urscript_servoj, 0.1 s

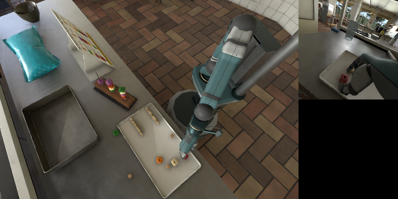R joints -50 9 114 15 31, 389 439 64, -15 31 -94, 90 43 0, 29, tips 15 16 124, 15 77 125, 6 43 74. Torso joints 504. Camera 583 477 810, -9 -43 -90, -97 23 -1
servoj([-0.8729, 0.1619, 1.9865, 0.2698, 0.5435])
rq_move(179)
set_thumb([0.015, 0.016, 0.124])
set_index([0.015, 0.077, 0.125])
set_middle([0.006, 0.043, 0.074])
set_torso([0.504])

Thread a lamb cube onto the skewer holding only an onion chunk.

servoj([-0.8772, 0.1647, 1.9839, 0.2695, 0.5460])
rq_move(178)
set_middle([0.007, 0.043, 0.074])
